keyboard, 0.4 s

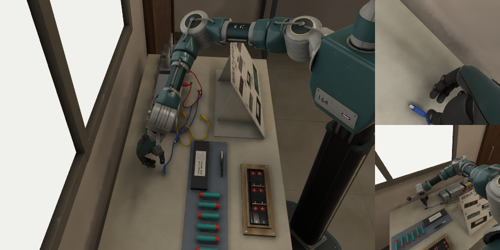R -98 972 782, 35 93 7, -93 35 6, 17, tips 15 31 124, 24 63 125, 6 63 125, -10 40 66, -21 39 60. Base. Camera 1012, 0 71 70, 100 -1 0

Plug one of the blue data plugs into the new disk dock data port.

> f5 s4 x1
